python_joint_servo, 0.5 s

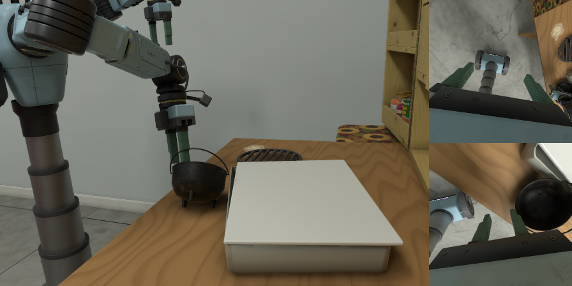R joints 73 95 -97 128 66 -83 -146, 245 -481 994, -9 -26 -96, 7 -97 25, 42. L joints 108 4 -83 78 -74 102 -103, 419 -44 1269, 0 0 -100, 0 -100 0, 110. Torso joints 408. Camera -91 -1210 1248, 49 83 -27, 85 -53 -7
right.servo_j([1.273, 1.660, -1.698, 2.228, 1.160, -1.448, -2.554])
right.gripper.move(0.042)
left.servo_j([1.880, 0.070, -1.440, 1.367, -1.293, 1.776, -1.795])
left.gripper.move(0.110)
torso.move(0.408)

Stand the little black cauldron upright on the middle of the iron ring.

right.servo_j([1.256, 1.550, -1.671, 2.219, 1.085, -1.718, -2.745])
